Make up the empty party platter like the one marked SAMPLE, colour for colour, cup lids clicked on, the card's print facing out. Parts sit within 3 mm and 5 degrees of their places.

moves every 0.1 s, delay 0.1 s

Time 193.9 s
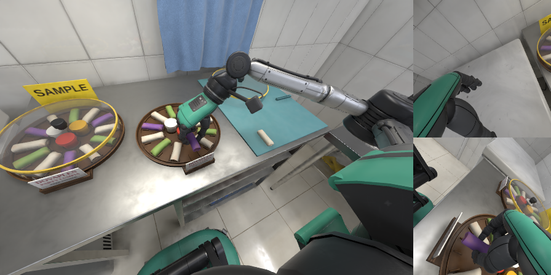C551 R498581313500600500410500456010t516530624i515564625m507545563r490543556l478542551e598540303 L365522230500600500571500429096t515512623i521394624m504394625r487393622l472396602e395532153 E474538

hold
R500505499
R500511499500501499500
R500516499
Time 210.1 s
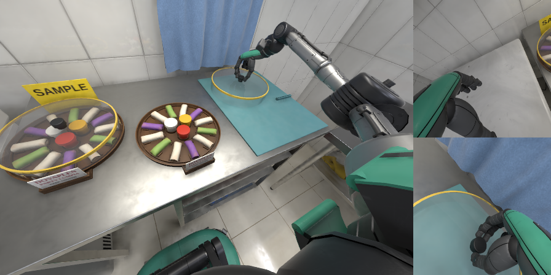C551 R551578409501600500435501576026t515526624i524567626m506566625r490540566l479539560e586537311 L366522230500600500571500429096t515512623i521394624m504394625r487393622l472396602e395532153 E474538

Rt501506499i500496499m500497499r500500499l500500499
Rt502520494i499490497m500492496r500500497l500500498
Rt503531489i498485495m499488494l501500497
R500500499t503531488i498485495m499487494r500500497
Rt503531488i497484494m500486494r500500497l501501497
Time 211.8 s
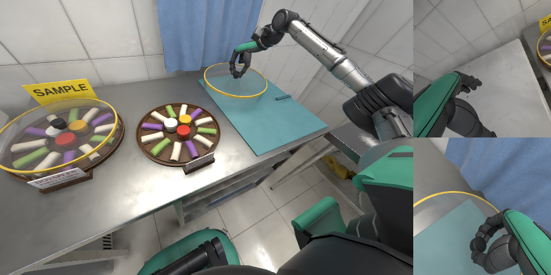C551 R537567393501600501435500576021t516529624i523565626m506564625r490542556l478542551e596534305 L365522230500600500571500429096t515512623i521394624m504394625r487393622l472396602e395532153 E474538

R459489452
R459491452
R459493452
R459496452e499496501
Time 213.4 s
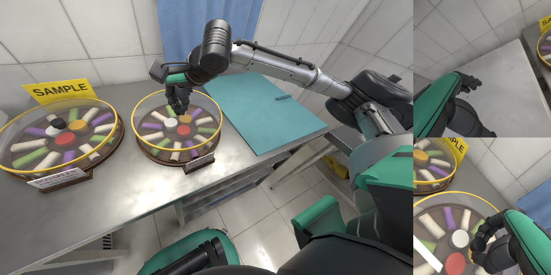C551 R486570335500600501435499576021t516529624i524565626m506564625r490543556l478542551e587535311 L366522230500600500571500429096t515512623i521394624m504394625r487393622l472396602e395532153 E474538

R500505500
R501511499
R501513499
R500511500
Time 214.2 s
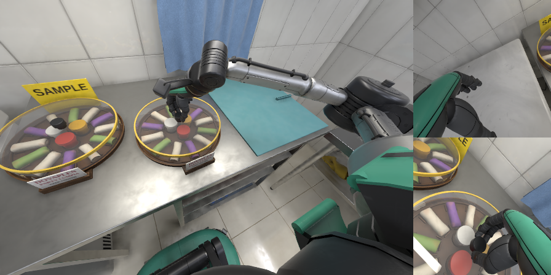C551 R486578335500600501435499576021t515528624i524565626m506564625r490543556l478542551e588538310 L366522230500600500571500429096t515512623i521394624m504394625r487393622l472396602e395532153 E474538

R501501500t500499500i500502500
Rt500499500i500502500m500502500
Rt500498500i500502500m500502500
Rt500495500i499505500m500506500r500499501l500499501
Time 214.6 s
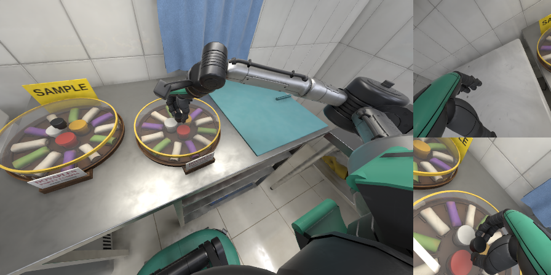C551 R486578335500600501435499576026t515526624i524568626m506566625r490543556l478542551e588538310 L366522230500600500571500429096t515512623i521394624m504394625r487393622l472396602e395532153 E474538

Rt500493500i499506500m500508500r500499502
Rt500495500m500505500r500498506l501498505
Rt500498500i500501500r500499504l501499504
R500497500r500499506l501498504
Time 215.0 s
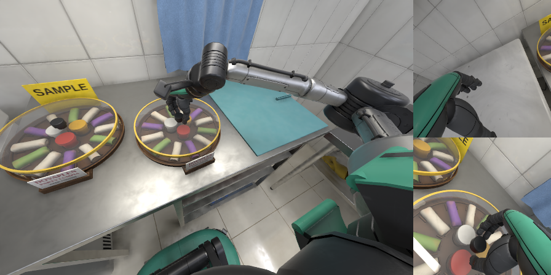C551 R486578335500600501435499576039t515520624i523574626m506573625r490541560l478540554e588538310 L366522230500600500571500429096t515512623i521394624m504394625r487393622l472396602e395532153 E474538

R500490500r500499505l501499503
R500481499r500499503
R502469497r500500502l500500502
R504460494
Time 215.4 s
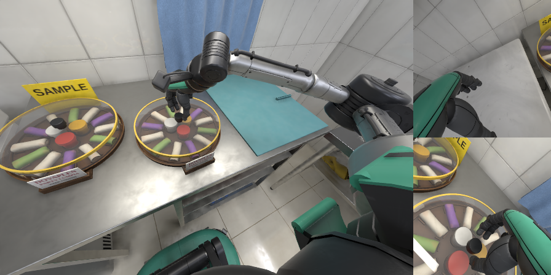C551 R486572335500600501435499576038t515520624i524573626m506573625r490540565l479539558e588537310 L366522230500600500571500429096t515512623i521394624m504394625r487393622l472396602e395532153 E474538

R510457487500500499500e503482499
R515458480t500497500i500503500m500503500l500501501
R519464476t500492500i500509500m500509500
R518472476t500487500i500514500m500514500
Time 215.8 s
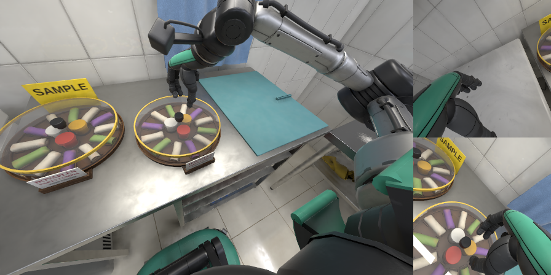C551 R491554328500600501435499576041t515518624i524575626m506575625r490540566l479539559e589530310 L366522230500600500571500429096t515512623i521394624m504394625r487393622l472396602e395532153 E474538

R515481481t500487500i500513500m500513500
R510487487
R505494493
Rt500499500
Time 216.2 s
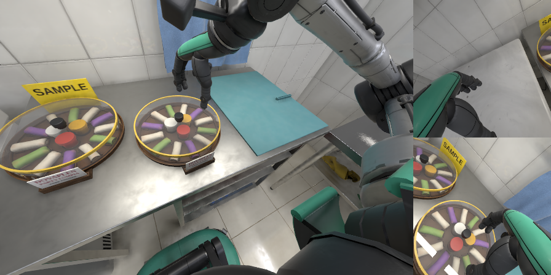C551 R496546321500600501435499576069t515505625i524589626m506589625r490540566l478539560e594527307 L366522230500600500571500429096t515512623i521394624m504394625r487393622l472396602e395532153 E474538

hold
hold
hold
hold
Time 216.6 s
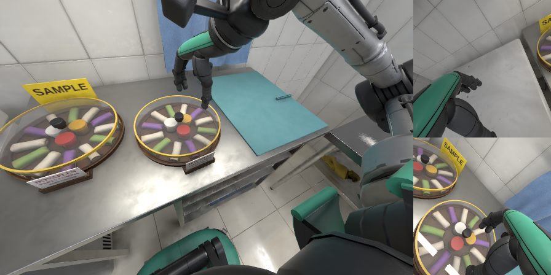C552 R497546321500600501435500576070t515504625i524589626m506589625r490540566l478539560e594527307 L366522230500600500571500429096t515512623i521394624m504394625r487393622l472396602e395532153 E474538

hold
hold
hold
hold
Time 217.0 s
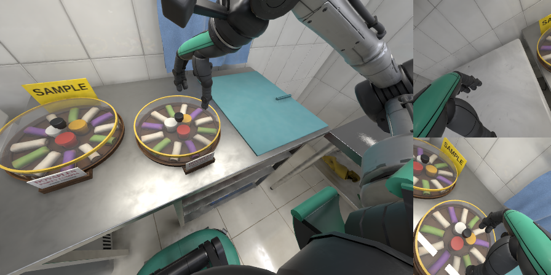C551 R497546321500600501435500576070t515504625i524589626m506589625r490540566l478539560e594527307 L366522230500600500571500429096t515512623i521394624m504394625r487393622l472396602e395532153 E474538

hold
hold
hold
hold
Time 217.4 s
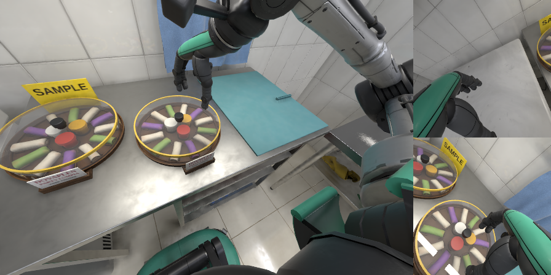C551 R497546321500600501435500576070t515504625i524589626m506589625r490540566l478539560e594527307 L366522230500600500571500429096t515512623i521394624m504394625r487393622l472396602e395532153 E474538

done
